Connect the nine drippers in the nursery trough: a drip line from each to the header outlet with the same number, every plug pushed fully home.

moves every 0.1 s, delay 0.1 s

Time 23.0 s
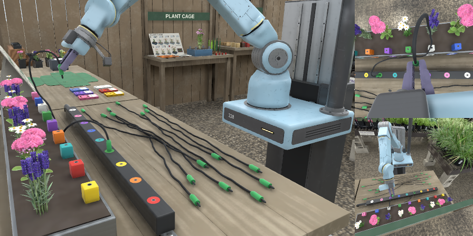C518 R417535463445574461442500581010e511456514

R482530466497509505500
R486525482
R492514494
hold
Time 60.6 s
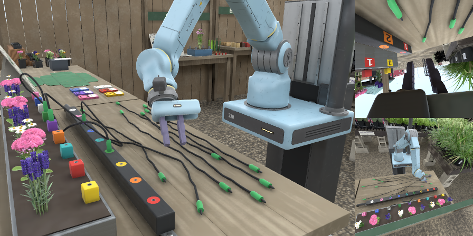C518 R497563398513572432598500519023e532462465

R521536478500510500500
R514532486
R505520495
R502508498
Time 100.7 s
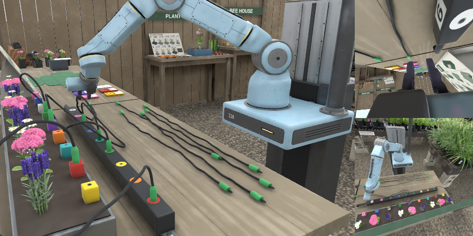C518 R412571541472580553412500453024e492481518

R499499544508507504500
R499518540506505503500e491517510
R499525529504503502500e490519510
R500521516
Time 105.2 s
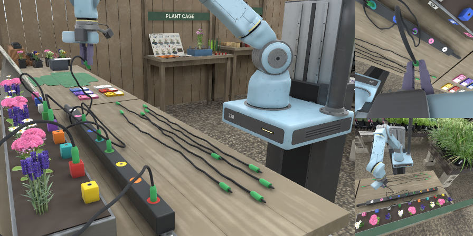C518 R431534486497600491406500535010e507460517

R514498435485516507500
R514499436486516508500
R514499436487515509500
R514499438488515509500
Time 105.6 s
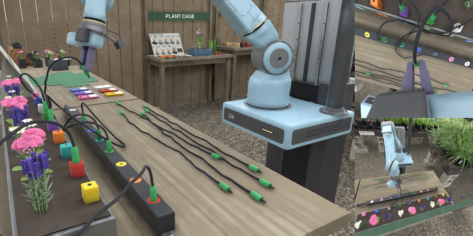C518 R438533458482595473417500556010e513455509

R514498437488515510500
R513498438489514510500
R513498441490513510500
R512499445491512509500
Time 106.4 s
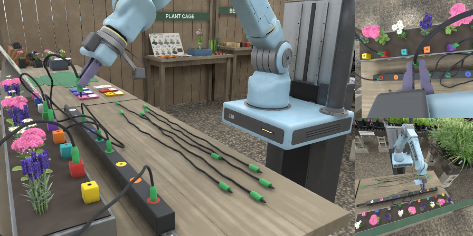C518 R448534406445575463444500583010e530456476

R491532459497506505500
R489529476
R490519492
R494510498
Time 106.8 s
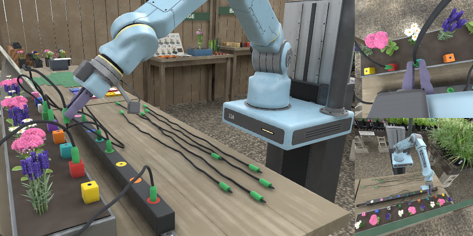C518 R445546392438570465450499587010e533471456

hold
hold
hold
hold
hold
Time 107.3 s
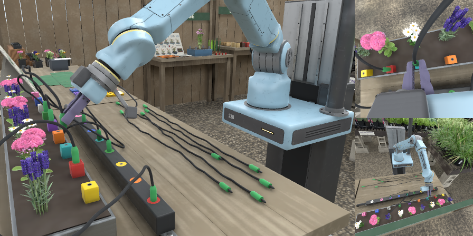C518 R444547391438570465450500587010e532473455

hold
R500506500497500499500
R500511500496500499500
R499513501497500499500
R499511501
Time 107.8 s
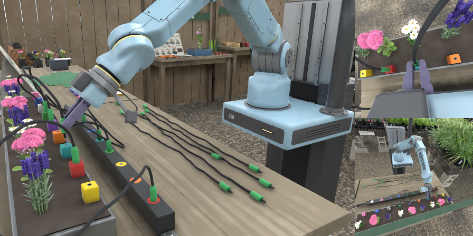C518 R444550391439569462450503587010e531473456

R500510500
R500511500
R501512500501500500500
R500515501501500498500
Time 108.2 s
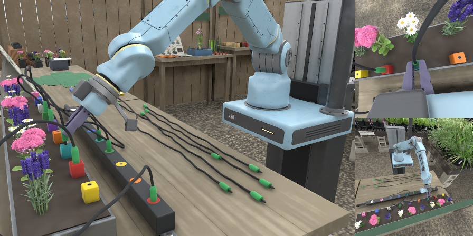C518 R444554391439569461450504587010e530475455

R501520500502500497500
R501523501503500496500
R501525501503500495500
R501526501
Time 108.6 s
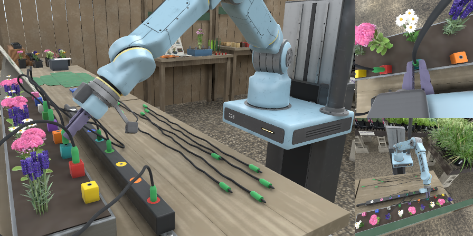C518 R444555391439569461450504586010e530477454

R501526501
hold
R501515501502501496500
R500509500501501498500
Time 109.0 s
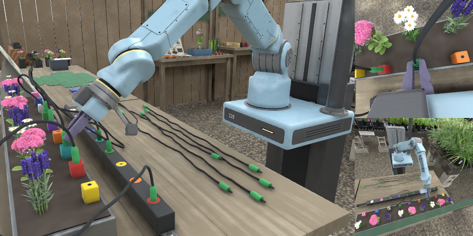C518 R444557391439569461450504586010e529477454

R500503500501501499500
R500498500500500500500
R500497500
hold
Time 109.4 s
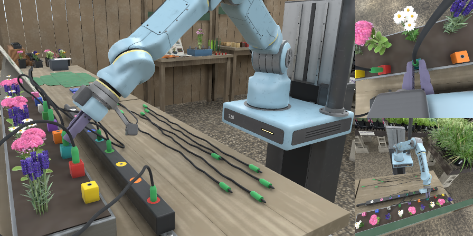C518 R444557391439569462450504587010e530477454

hold
R500497500500500500514
R500498500
R501499500
R504500500
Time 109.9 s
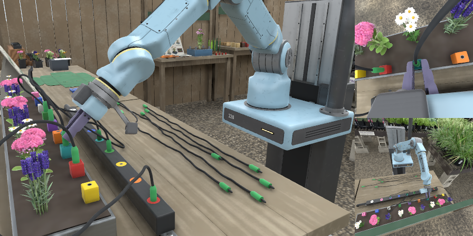C518 R444556391439570462450504587020e530476454

R511491505
R519479511500501500500
R525469516500506495500
R528465517501512490500
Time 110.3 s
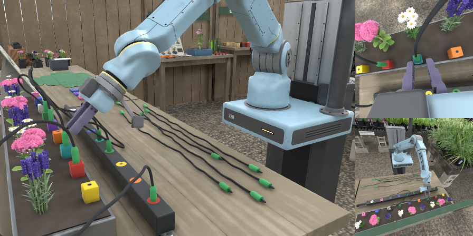C518 R448551394439569462451504587024e534471455

R529469516500517485500
R531478512500519481500
R533491509499520478500
R536503506497519477500
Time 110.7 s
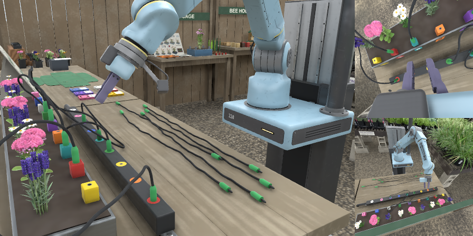C518 R461538400447581475473512596024e544459461

R536509504496518476500
R536511504495518475500
R535512503495518475500
R534513502494517475500
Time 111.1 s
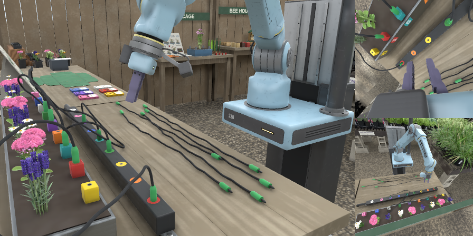C518 R477541403472594482507521597024e544457463

R534515502493517474500
R533515502493517474500
R532516501493517474500
R531517500492517475500
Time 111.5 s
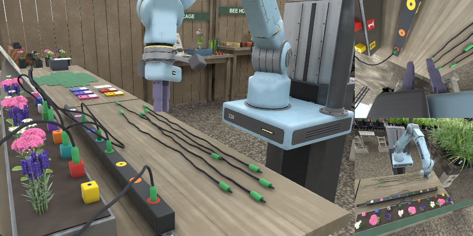C518 R491546404503597476540521589024e540456467

R530519500491518477500
R529521500491519478500
R527525500491519479500
R525528500491519481500e473510512
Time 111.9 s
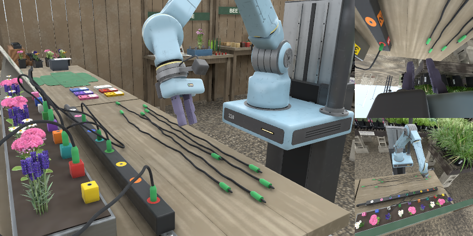C518 R505555404526588460569512572024e534457471

R523532500491518484500e470515511
R520535500491516488500e466521511
R517534500494511492500e467523509
R514530501e475521503
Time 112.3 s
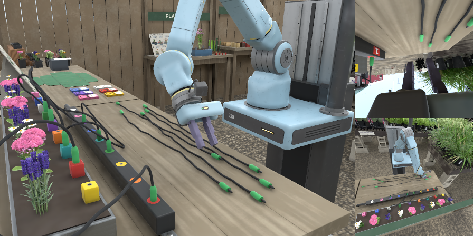C518 R515568404532574441587502550024e522463475

R509519501e487514499
Re496506500
R500501501
hold
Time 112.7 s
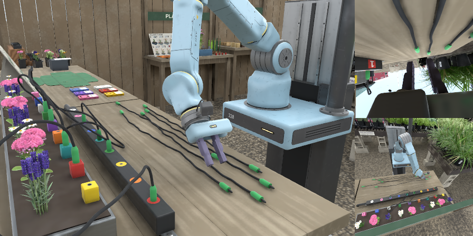C518 R519577404532572438589500546024e515469476

R500500499
R503504494
R506509488
R508516484
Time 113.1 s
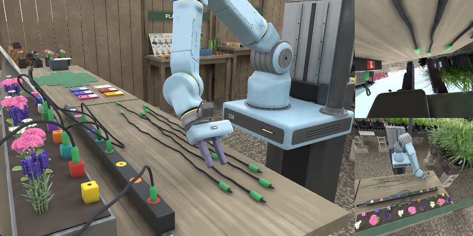C518 R520578403532572438589500546024e515470475

R509520482500499500500
R507519486
R504514494
R501508499
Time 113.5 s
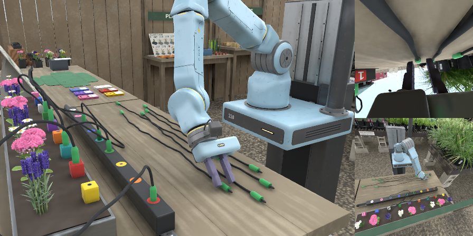C518 R523586396533572439588500547024e513477469

hold
hold
R500502500501500500476
hold
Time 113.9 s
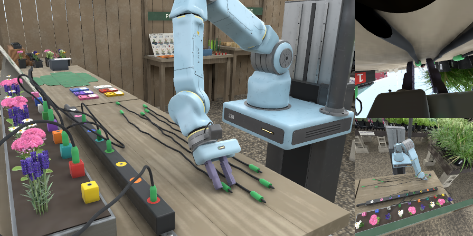C518 R523586396533572438588500547024e513479469

hold
hold
hold
hold
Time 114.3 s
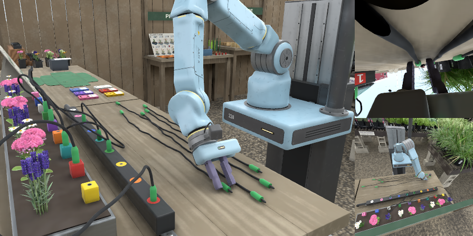C518 R523587396533572439588499547022e513479468

hold
hold
hold
hold
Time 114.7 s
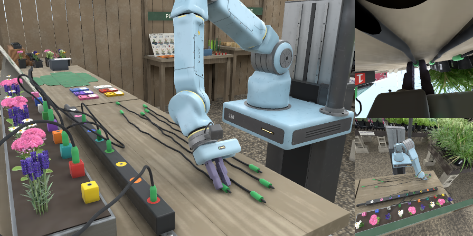C518 R523587396533572439588500547010e513479468

hold
R499502500
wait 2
R498494500
R498485500500499501500
